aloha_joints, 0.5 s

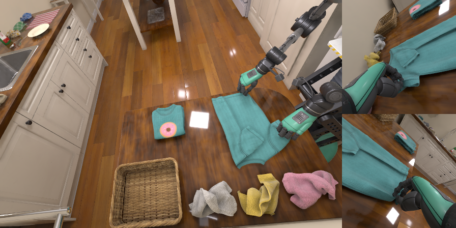R joints 3 25 -37 119 -3 -78 44, 385 -98 811, -6 -1 -100, 100 0 -6, 0, tips 15 48 121, 28 53 124, 4 58 125, -12 53 122, -28 54 110. L joints -17 20 -25 135 -18 -88 54, 315 160 838, -6 -3 -100, -91 -40 7, 0, tips 17 -48 120, 23 -58 126, 4 -54 124, -12 -50 122, -27 -52 109. Torso joints 317. Base. Camera 681 465 1556, 13 -56 -82, -98 7 -20
[-0.295, 0.356, -0.440, 2.354, -0.322, -1.544, 0.936, 0.00, 0.017, -0.048, 0.120, 0.023, -0.058, 0.126, 0.004, -0.054, 0.124, -0.012, -0.050, 0.122, -0.027, -0.052, 0.109, 0.055, 0.444, -0.639, 2.081, -0.055, -1.365, 0.766, 0.00, 0.015, 0.048, 0.121, 0.028, 0.053, 0.124, 0.004, 0.058, 0.125, -0.012, 0.053, 0.122, -0.028, 0.054, 0.110, 0.317, 0.000, 0.000, 0.000]

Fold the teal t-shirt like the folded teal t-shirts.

[-0.110, 0.357, -0.361, 2.319, -0.062, -1.630, 0.708, 0.00, 0.020, -0.072, 0.106, 0.020, -0.037, 0.116, 0.004, -0.047, 0.120, -0.012, -0.050, 0.122, -0.027, -0.052, 0.109, 0.122, 0.412, -0.613, 2.065, 0.034, -1.467, 0.714, 0.00, 0.019, 0.074, 0.106, 0.019, 0.038, 0.117, 0.005, 0.048, 0.120, -0.012, 0.053, 0.122, -0.028, 0.055, 0.110, 0.317, 0.000, 0.000, 0.000]
